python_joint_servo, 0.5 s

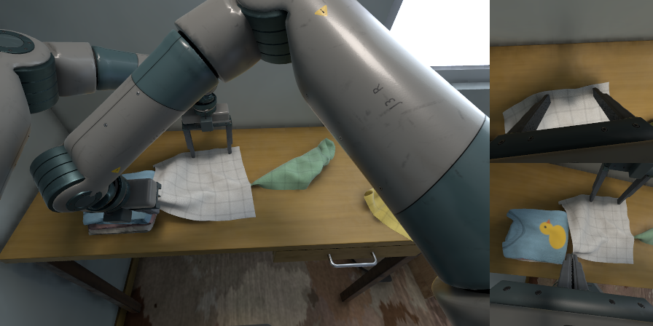R joints 110 -20 -110 105 -95 75 126, 430 197 930, 37 -6 -93, -1 -100 6, 2. L joints 95 16 -115 78 -79 68 -115, 682 79 853, -1 0 -100, 11 -99 0, 108. Torso joints 697. Base. Head -3 49. Camera 134 -2 1419, 66 -3 -75, -5 -100 0
right.servo_j([1.915, -0.352, -1.923, 1.832, -1.659, 1.302, 2.192])
right.gripper.move(0.002)
left.servo_j([1.661, 0.280, -2.014, 1.360, -1.381, 1.187, -2.014])
left.gripper.move(0.108)
torso.move(0.697)
base.move(0.000, 0.000, 0.000)
head.move(-0.050, 0.851)

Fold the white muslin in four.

right.gripper.move(0.000)
left.servo_j([1.644, 0.231, -1.991, 1.273, -1.373, 1.211, -2.168])
